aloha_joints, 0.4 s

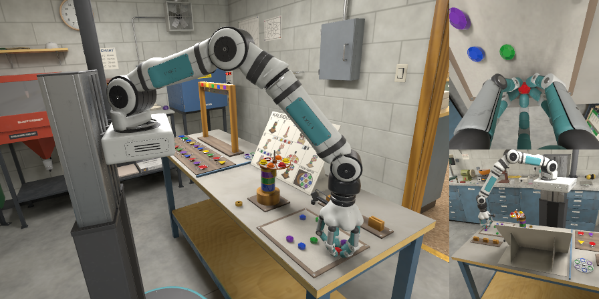R joints 37 66 75 0 39 8, 559 -373 15, 0 1 -100, 71 -71 -1, 20, tips 0 -18 147, 19 -6 147, 11 15 147, -11 15 147, -16 -6 147. Torso joints 806. Base. Camera 121 -896 535, 23 92 -32, 96 -26 -6
[0.644, 1.149, 1.311, 0.007, 0.685, 0.134, 0.13, 0.000, -0.018, 0.147, 0.019, -0.006, 0.147, 0.011, 0.015, 0.147, -0.011, 0.015, 0.147, -0.016, -0.006, 0.147, 0.806, 0.000, 0.000, 0.000]

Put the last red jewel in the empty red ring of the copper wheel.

[0.644, 1.140, 1.317, 0.007, 0.689, 0.134, 0.02, 0.000, -0.010, 0.144, 0.010, -0.003, 0.142, 0.003, 0.005, 0.142, -0.004, 0.006, 0.142, -0.005, -0.002, 0.142, 0.806, 0.000, 0.000, 0.000]
